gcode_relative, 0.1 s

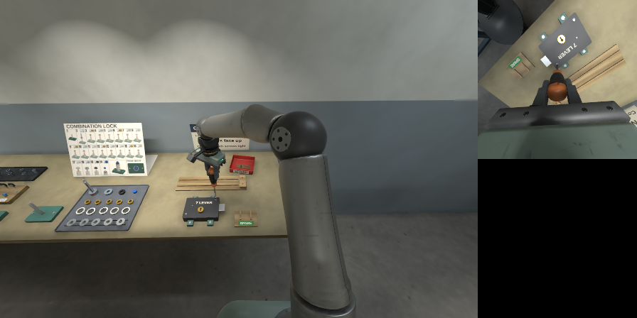R 544 267 209, -2 1 -100, 53 85 0, 31. Camera 16 151 750, 76 1 -65, 1 -100 0

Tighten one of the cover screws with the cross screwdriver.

G91 G1 X0.0 Y-0.6 Z0.0 A0.1 B0.0 C-13.2 S22.4
